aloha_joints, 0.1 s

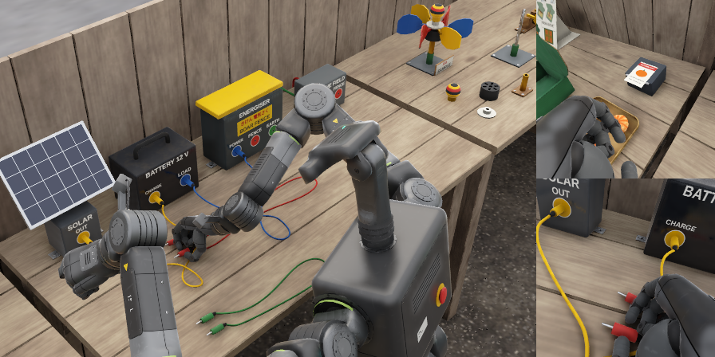R joints 121 23 -119 115 -135 65 -41, 549 -13 -3, 21 37 -90, 93 -36 7, 8, tips 19 31 106, 18 64 108, 6 44 74, -10 40 66, -21 39 60. L joints 153 70 -97 109 91 -95 86, 468 338 287, 21 -37 -90, -77 -64 8, 12, tips 17 -28 106, 17 -66 108, 6 -43 74, -10 -40 66, -21 -39 59. Torso joints 154. Base. Camera -244 975 1236, 38 -68 -63, -87 -49 0
[2.663, 1.229, -1.692, 1.905, 1.586, -1.664, 1.494, 0.12, 0.017, -0.028, 0.106, 0.017, -0.066, 0.108, 0.006, -0.043, 0.074, -0.010, -0.040, 0.066, -0.021, -0.039, 0.059, 2.110, 0.394, -2.079, 2.001, -2.353, 1.130, -0.716, 0.08, 0.019, 0.031, 0.106, 0.018, 0.064, 0.108, 0.006, 0.044, 0.074, -0.010, 0.040, 0.066, -0.021, 0.039, 0.060, 0.154, 0.000, 0.000, 0.000]

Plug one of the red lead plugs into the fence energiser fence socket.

[2.663, 1.228, -1.693, 1.904, 1.586, -1.664, 1.494, 0.13, 0.018, -0.027, 0.107, 0.017, -0.066, 0.108, 0.006, -0.043, 0.073, -0.010, -0.040, 0.066, -0.021, -0.039, 0.059, 2.101, 0.400, -2.087, 2.006, -2.368, 1.130, -0.711, 0.09, 0.017, 0.030, 0.107, 0.018, 0.064, 0.108, 0.006, 0.044, 0.074, -0.010, 0.040, 0.066, -0.021, 0.039, 0.060, 0.154, 0.000, 0.000, 0.000]
